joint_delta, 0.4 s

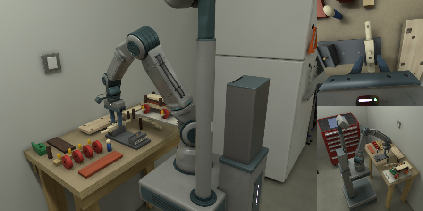R joints -42 24 -47 114 22 52 73, 498 29 73, 0 0 -100, 100 1 0, 42. Torso joints 456. Base. Camera -415 743 575, 62 -71 -35, -76 -64 -5

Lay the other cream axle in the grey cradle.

R571433519502427531263500
